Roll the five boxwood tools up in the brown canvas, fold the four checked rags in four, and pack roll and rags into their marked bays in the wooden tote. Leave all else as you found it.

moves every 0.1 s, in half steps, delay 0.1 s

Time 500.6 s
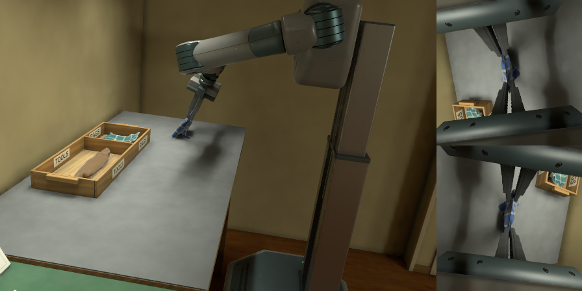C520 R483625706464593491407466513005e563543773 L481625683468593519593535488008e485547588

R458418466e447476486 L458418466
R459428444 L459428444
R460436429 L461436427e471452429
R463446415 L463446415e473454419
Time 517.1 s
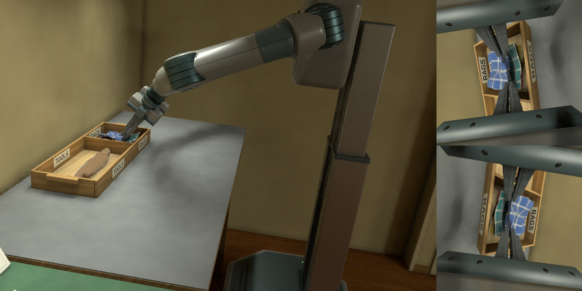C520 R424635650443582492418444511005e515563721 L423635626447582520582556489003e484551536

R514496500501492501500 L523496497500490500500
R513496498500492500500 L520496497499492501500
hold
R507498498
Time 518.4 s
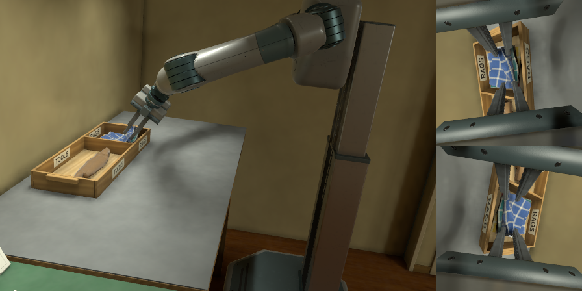C520 R426634650445583489416446507021e515562723 L426634626447583517584554493020e484550537

R521448495500504486500 L520450497500504486500
R525444497500504483503e477456501 L524444498500502483504
R528440496499506477500e474452495 L524440498498504479500
R530436498499508472503 L524436498498508470503
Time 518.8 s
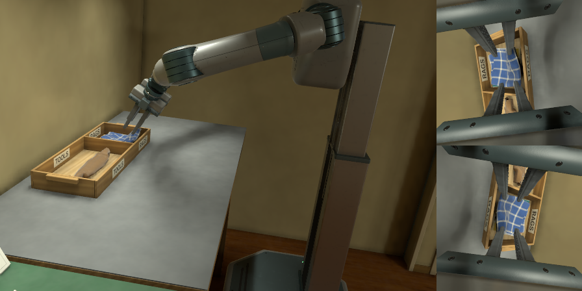C520 R428627649451587490413452510027e512557723 L427627626454587518587548491027e482545535

R531436496498508468500 L523436497498510468500
R530442495498508468500 L520442497498510468500
R523458497498506476500 L517458497498508476500
L510474498
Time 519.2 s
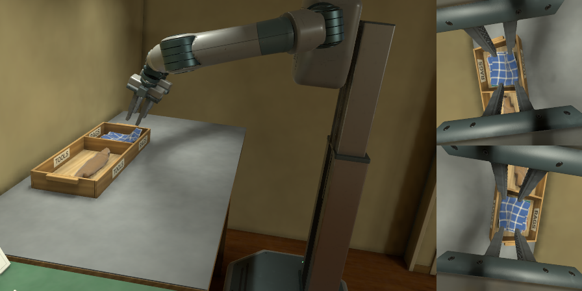C520 R432619649463592491408464513030e508550723 L430619625467592519592536487030e480537534

L507488501
R503494500 L504494501500500497500
R503496500
hold
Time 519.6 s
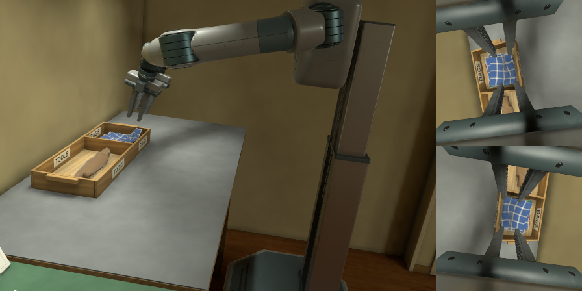C520 R434615649470595491405472515030e507548722 L431615625475595519595528485030e479534535

R500500500500500497492 L500500500499500499492
R493516502498500490500 L494514503498498493500
R482534505497498483489 L486532506497498483481
R469554509495498473500 L478554509495496473500
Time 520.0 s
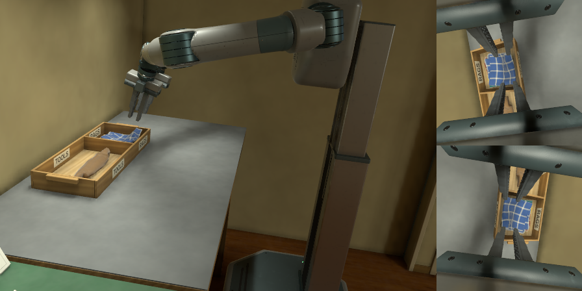C520 R434615649472595491405473515022e507548721 L431616625476595518595527485022e479535535

R462568511495496468496 L472568512495496468497
R465572511495496468500 L475574512495496468500e497536596
R473568508495496473500 L480570509496498472500
R490556504497498483500 L490556504
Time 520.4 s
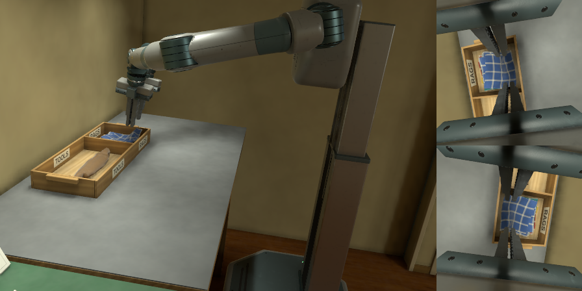C520 R428625650487598488402488514006e503549712 L427625627491598516598512486006e479539546

R504544501 L499544501
R514538500 L506538500
R517534497 L506534500
R516534498 L506534500
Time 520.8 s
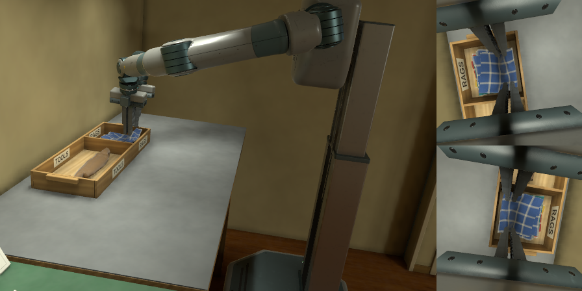C520 R427633651494599487401496513006e502552706 L426633627498599515599504486006e479543553

R513532498 L506532500
R508528500 L503530500
R508526500 L503526500
R507522498 L503522500
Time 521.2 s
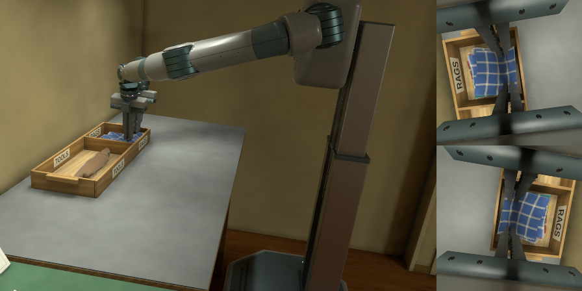C520 R429638651494599487401496513006e503555705 L426639627498599515599504486006e480546554

R507520498 L504518498
L503512500500498500497
R503506500
L503500500500500500508
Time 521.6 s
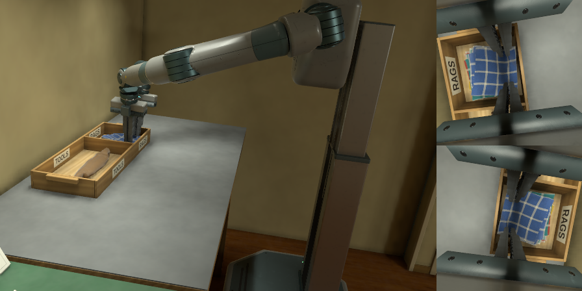C520 R429641650494599487401496513006e504557704 L426642627498599515599504486004e481548555

hold
hold
hold
hold
hold
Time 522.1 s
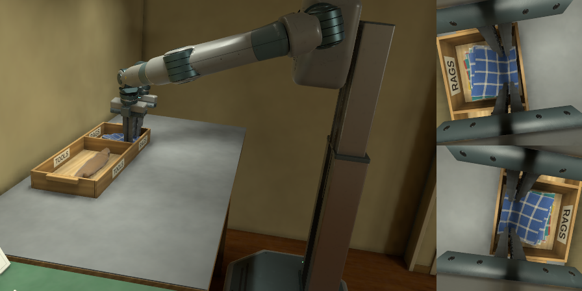C520 R429642650494599487401496513006e504557704 L426642627498599515599504487006e481549556

hold
hold
hold
L501496501
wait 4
R500498500 L500498500
R497498500 L497498500
R493498502 L494498500
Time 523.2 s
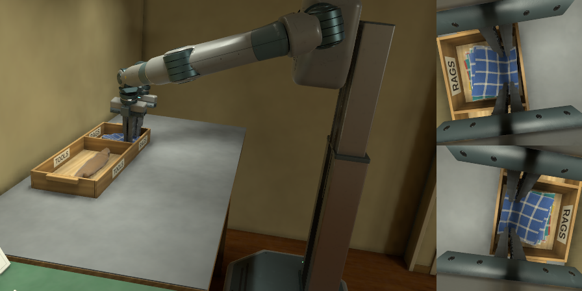C520 R429642651494599487401496513006e504557704 L426642627498599515599504487006e481548556

R490498502 L492500500
R489498503 L492500500
R487500502 L490500502
R487500502 L490498502
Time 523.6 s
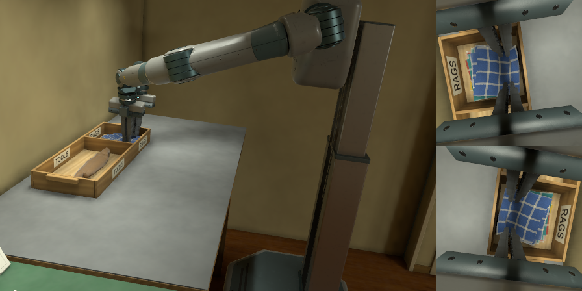C520 R427642651494599487401496513006e503557703 L425642628498599515599504487006e481549557

R489500500 L489498500
R489498500 L489498500
R489498500 L489500500
R490500502 L493502502
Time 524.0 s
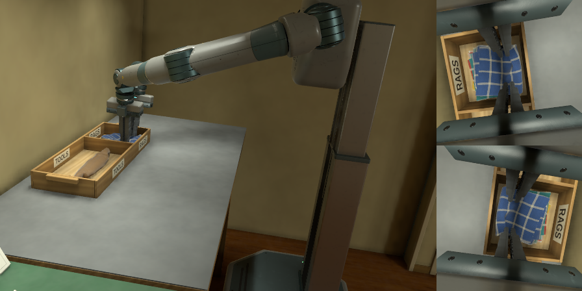C520 R425643651494599487401496513006e503556700 L422642628498599515599504487006e481549560

R493502502 L494504500
R497504503 L497504500
R500506500 L500504500
R501506501 L501504499
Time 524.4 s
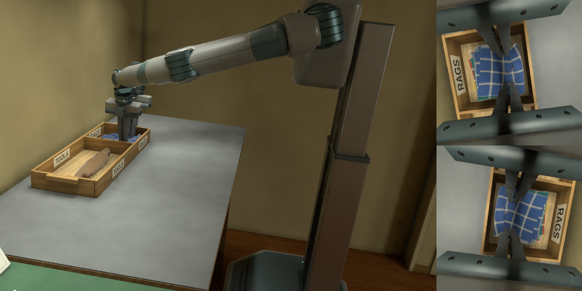C520 R424643651494599487401496513006e502556698 L421643628498599515599504487006e481549562

R503506500 L503504500
hold
hold
L503500500
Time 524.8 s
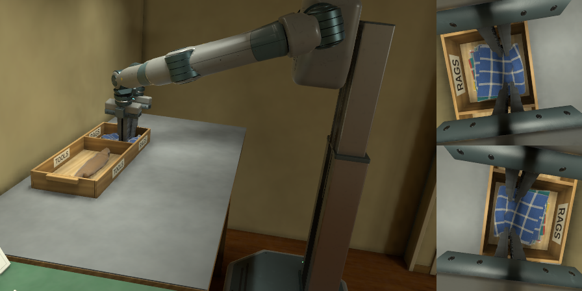C520 R424644651494599487401496513006e502557698 L421644628498599515599504487006e481550562

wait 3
R503500500 L503500500
R503502500 L503502500
R503504500 L503504500
R503504500 L503504500
hold
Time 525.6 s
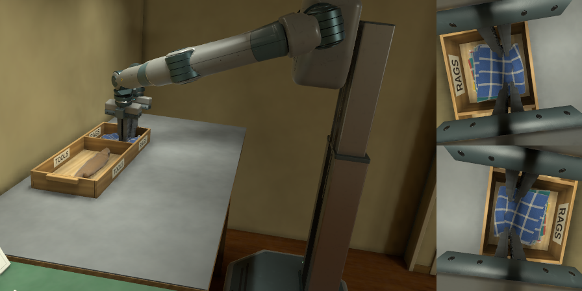C520 R424645651494599487401496513006e502557697 L421645628498599515599504487006e481550563

hold
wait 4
R503492500 L504490498
R503482500 L504480498
R503470500e492482503 L503468497
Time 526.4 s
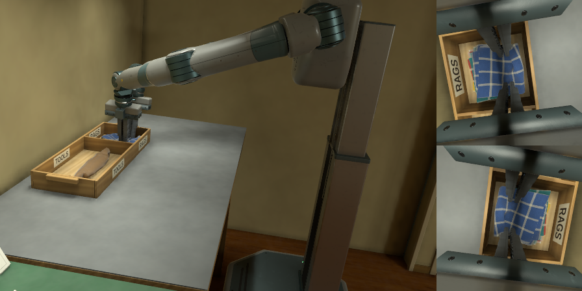C520 R424645651494599487401496513006e502557697 L421645628498599515599504487006e482550563

R503458500 L503458497
R504446501 L503446497e488468489
R507434504 L506432494
R511418505 L507418493
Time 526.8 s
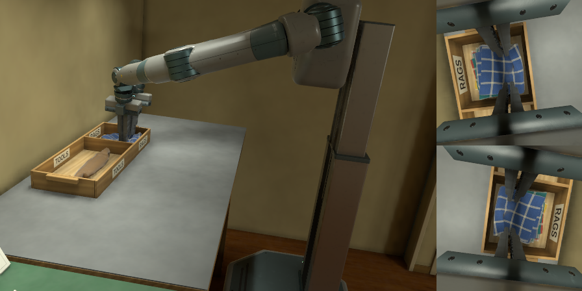C520 R424640651494599487401496513006e502554700 L421640628498599515599504487006e480548560

R513406507 L511408491
R513400507 L511400491
R514398508 L512398490
R513402507 L511404488e488448475
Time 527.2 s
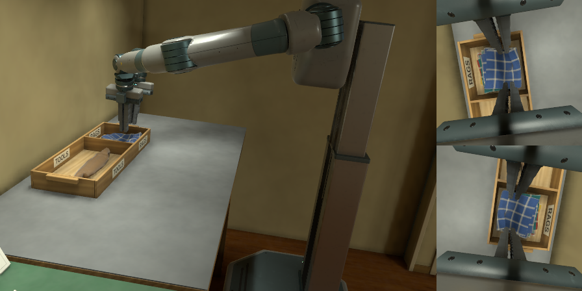C520 R425630652494599487401496513006e501549706 L422630627498599515599504487006e478540554

R513416507 L510414490
R509440505 L507440493
hold
hold
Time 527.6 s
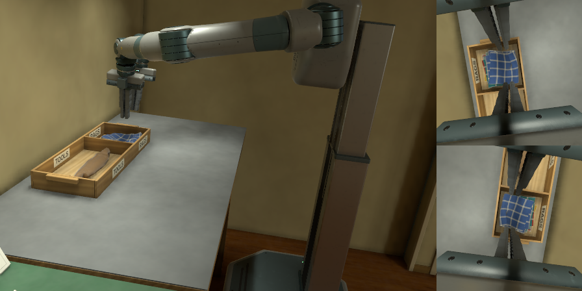C520 R426615653494599487401496513006e501543711 L423615625498599515599504487006e477533549

R503494500
L503496500
hold
hold
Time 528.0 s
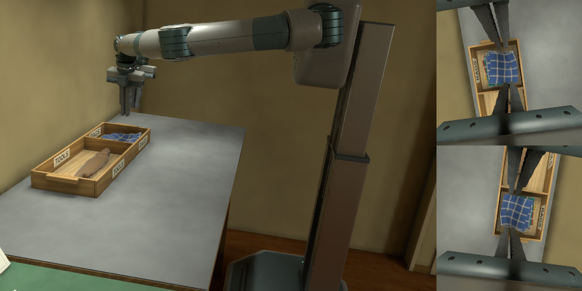C520 R426613654494599487401496513006e501543712 L423613625498599515599504487006e477532549

hold
R526492508501504501508e505496518 L521494484499496501508
R549488519503508503519 L542488468497492503519
R577482529504512504500 L565482449496486504500
R597478537504516504511 L582478437496484504512
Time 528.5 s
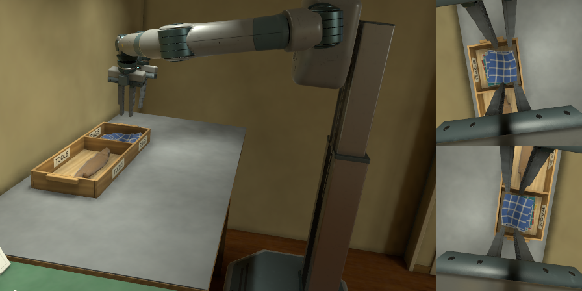C520 R429613654493599487401495515025e502542714 L425613624497599514599504488025e477531546

R607476541504518504500 L590476428496482504500
R610476544506518503512 L594476427496482504511e522482402
R610476544506518503500 L596476425496482504500
R611476543506518503511 L594476424494482506511
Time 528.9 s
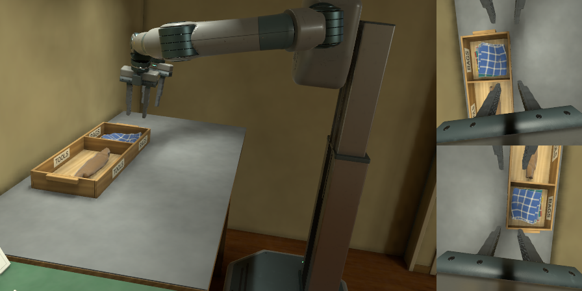C520 R441610659490599490403492522048e509543728 L435610615494599512600507495048e479529531

R613476544506518503500 L596476423494482506500
R613476544506518503512e548492568 L596474423494482506512
R613476544506518503500 L596474425496482504500
R613476544507518504511 L596476425496480504511
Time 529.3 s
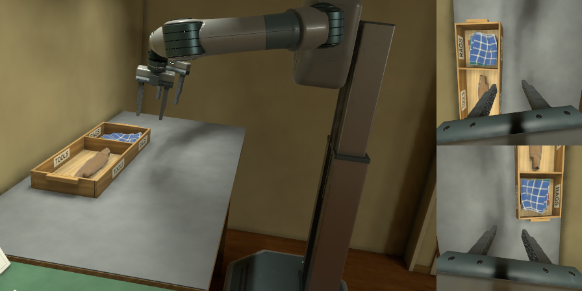C520 R459606666487599495406489532071e517543740 L451606603488599509599511506071e484526516

R613476544507520504500 L596476425496480504500
R610476544507520504508 L593476426496482504508e535484434
R603478540506518503500 L587478431496484504500
R589480535504514501500 L576480440496486504500
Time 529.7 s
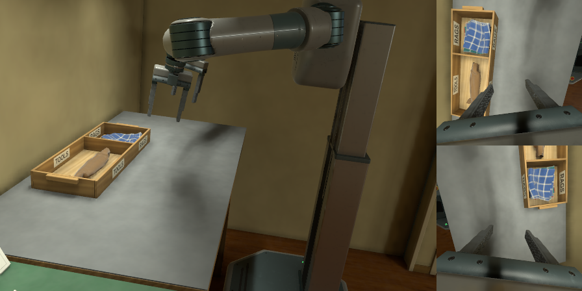C520 R476602673484599500410485541090e524542749 L465602592485599505598514516090e489525505

R563486524503510500500 L553486459
R536492515 L531492477
hold
hold
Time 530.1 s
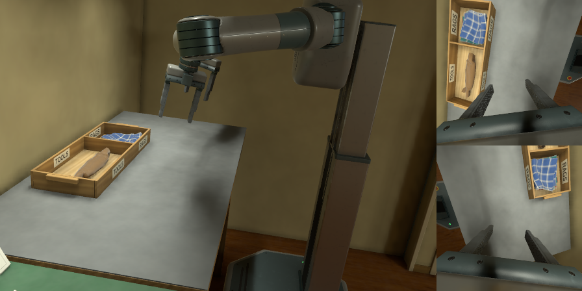C520 R487600677482598502413483546090e529541754 L474600584482598503596517521090e493523498

R503498500500500500500
R503498500
hold
hold
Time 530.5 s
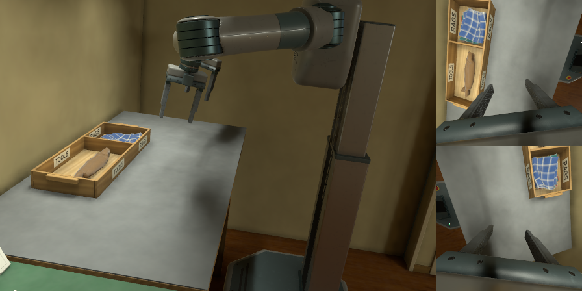C520 R487600678483598503413484546090e530541755 L474600584483598503596516521090e493523498

hold
hold
hold
hold
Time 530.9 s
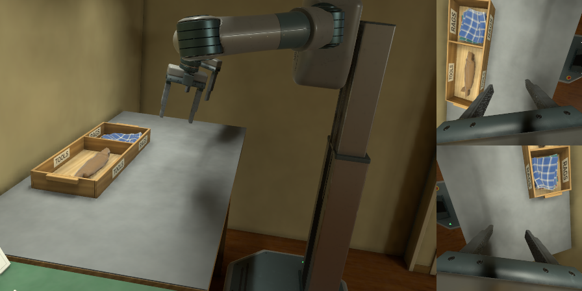C520 R487600678483598503413483546090e530541755 L475600584483598503596516521090e493523498

hold
hold
hold
hold
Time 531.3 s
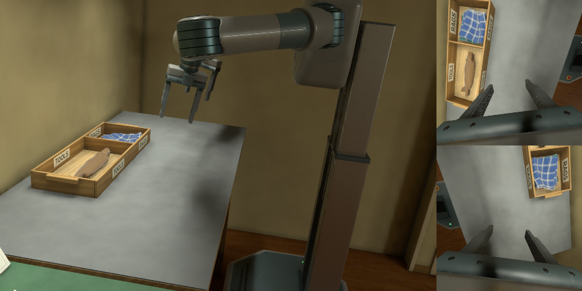C520 R487600678483598503413484546090e530541755 L475600584483598503596516521090e493523498

done
